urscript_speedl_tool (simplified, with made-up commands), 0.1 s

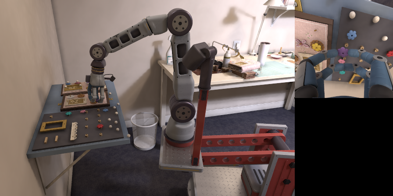R -261 502 978, -17 98 -10, 45 -2 -89, 21, tips 19 -20 132, 18 17 132, -18 6 127, -18 -6 127. Base. Camera 1382, 0 44 90, 100 0 0

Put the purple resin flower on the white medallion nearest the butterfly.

speedl(in_tool([0.010, -0.245, -0.004, 0.06, 0.01, 0.28]), a=5)
rq_move(242)
set_thumb([0.000, 0.000, 0.000])
set_index([0.000, 0.000, 0.000])
set_middle([0.000, 0.000, 0.000])
set_ring([0.000, 0.000, 0.000])
set_base([0.000, 0.000, 0.00])
